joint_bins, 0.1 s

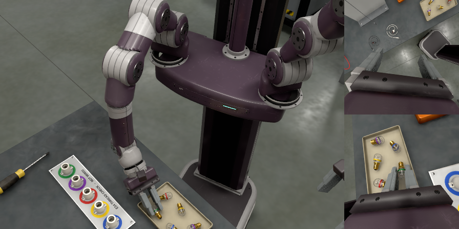R joints -3 46 57 75 116 44 3, 438 -30 24, 31 64 -71, 90 -43 0, 21. L joints 45 25 -6 112 27 51 60, 385 407 326, 26 -23 -94, -83 -55 -9, 94. Torso joints 785. Base. Camera 915 290 1059, -60 -33 -73, -48 88 0

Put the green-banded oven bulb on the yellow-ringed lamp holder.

128 120 128 134 127 127 130 50 128 128 128 128 128 128 128 255 128 128 128 128
